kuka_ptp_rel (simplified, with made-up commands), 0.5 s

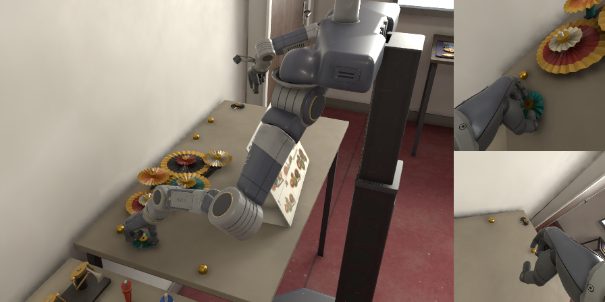R joints 81 91 -111 101 47 -66 94, 441 -478 1002, 0 1 -100, 54 -84 0, 19, tips 17 23 106, 17 71 108, 6 44 74, -10 40 66, -22 39 60. L joints 71 51 -113 79 27 -33 41, 501 297 800, 0 0 -100, -100 1 0, 19, tips 17 -23 106, 17 -71 107, 6 -43 74, -10 -41 66, -21 -39 59. Torso joints 684. Base. Camera -151 1166 1735, 34 -79 -50, -92 -40 0

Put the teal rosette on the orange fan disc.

R: GRIP(19.6)
L: GRIP(14.1)
L: SET_thumb({thumb_x 0.1, thumb_y -0.3, thumb_z 0.1})
L: SET_index({index_x 0.5, index_y 8.4, index_z -0.6})
